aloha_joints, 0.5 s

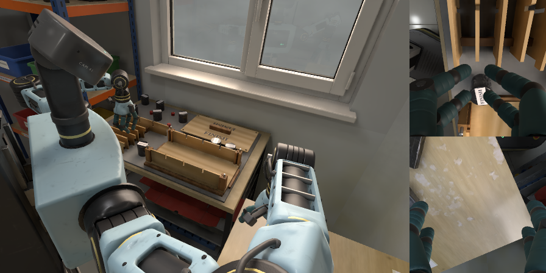R joints -4 122 13 126 -59 78 127, 363 -304 206, 0 0 -100, 0 100 0, 112, tips 19 -66 131, 19 66 131, -19 66 131, -19 -66 131. L joints 88 118 -84 134 -85 92 46, 266 430 131, 0 -2 -100, 87 50 -1, 14, tips 19 15 131, 19 -15 131, -19 -16 131, -19 15 131. Torso joints 641. Base. Camera 35 -483 700, 49 67 -56, 83 -55 6
[1.540, 2.065, -1.465, 2.347, -1.489, 1.612, 0.807, 0.13, 0.019, 0.015, 0.131, 0.019, -0.015, 0.131, -0.019, -0.016, 0.131, -0.019, 0.015, 0.131, -0.072, 2.123, 0.224, 2.191, -1.037, 1.362, 2.216, 1.00, 0.019, -0.066, 0.131, 0.019, 0.066, 0.131, -0.019, 0.066, 0.131, -0.019, -0.066, 0.131, 0.641, 0.000, 0.000, 0.000]

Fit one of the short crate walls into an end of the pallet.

[1.533, 2.262, -1.563, 2.226, -1.559, 1.540, 0.487, 0.13, 0.019, 0.015, 0.131, 0.019, -0.015, 0.131, -0.019, -0.016, 0.131, -0.019, 0.016, 0.131, -0.072, 2.124, 0.225, 2.191, -1.037, 1.362, 2.217, 1.00, 0.019, -0.066, 0.131, 0.019, 0.066, 0.131, -0.019, 0.066, 0.131, -0.019, -0.066, 0.131, 0.641, 0.000, 0.000, 0.000]
